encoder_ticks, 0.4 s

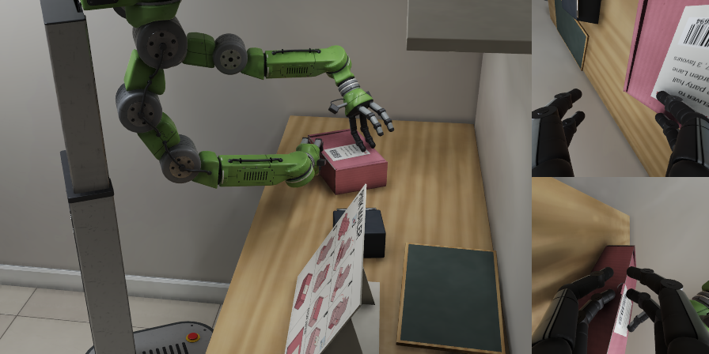R joints 3 -22 39 66 94 -72 -69, 522 -12 941, 49 81 -31, 16 26 95, 18, tips 18 -17 147, 18 17 146, -18 16 146, -18 -16 147. L joints -11 30 36 23 65 -81 -55, 683 -80 997, 22 -68 -70, -8 70 -71, 105, tips 18 59 147, 18 -63 147, -18 -62 146, -18 62 146. Torso joints 816. Base. Camera -163 -1822 1931, 25 84 -48, 95 -30 -3
2085,1796,2487,2798,3115,1231,1260,18,18,-17,147,18,17,146,-18,16,146,-18,-16,147,1923,2386,2452,2312,2792,1128,1425,105,18,59,147,18,-63,147,-18,-62,146,-18,62,146,816,0,0,2048

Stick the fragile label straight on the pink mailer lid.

2085,1798,2486,2796,3115,1231,1260,18,18,-17,147,18,17,146,-18,15,146,-18,-17,147,1919,2248,2563,2372,2821,1065,1464,111,18,65,146,18,-62,146,-18,-62,146,-18,62,146,816,0,0,2048
